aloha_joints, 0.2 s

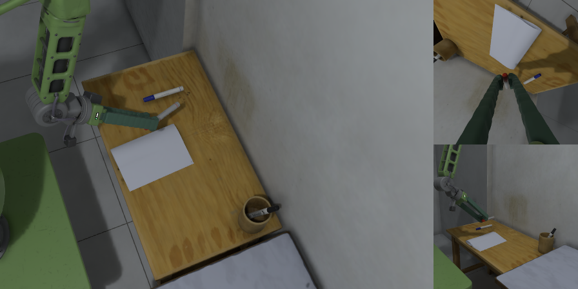R joints -23 88 116 18 -69 -27, 574 115 632, 72 -1 -69, -41 80 -44, 16. Torso joints 61. Camera 386 -503 1796, 26 37 -89, 91 -40 10
[-0.403, 1.538, 2.022, 0.316, -1.199, -0.473, 0.11, 0.061]

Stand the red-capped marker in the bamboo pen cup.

[-0.232, 1.483, 2.053, 0.180, -1.175, -0.856, 0.00, 0.061]
